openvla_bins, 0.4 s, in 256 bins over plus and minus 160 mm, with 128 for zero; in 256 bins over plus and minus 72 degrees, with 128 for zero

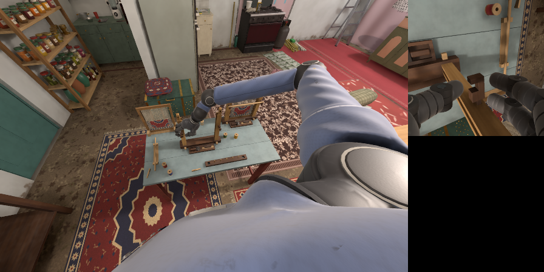R -143 -15 934, -47 42 78, -88 -22 -41, 32, tips 0 -28 177, 15 27 178, -15 27 178. Base. Head -23 53. Camera 994, 0 -59 -81

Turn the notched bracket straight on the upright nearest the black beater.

139 135 135 133 99 158 54 128 128 128 128 128 128 128 128 128 128 128 128 128 128
